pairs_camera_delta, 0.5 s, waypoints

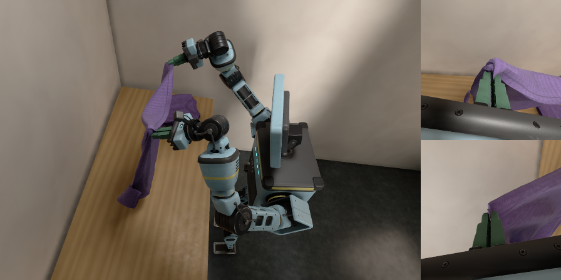R -160 -319 1008, -93 30 21, 34 49 80, 3. L -177 -19 791, -92 8 39, 20 -77 61, 4. Base. Camera 1436, 16 -58 -80

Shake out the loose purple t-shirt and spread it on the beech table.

R: position x=+89 y=+39 z=+50 rotation rx=+0.1 ry=+0.1 rz=-0.3 grip=-3 | L: position x=+90 y=+40 z=+49 rotation rx=-0.1 ry=+0.3 rz=+0.0 grip=-4 | base forward=+0 left=+0 turn_left=+0.0
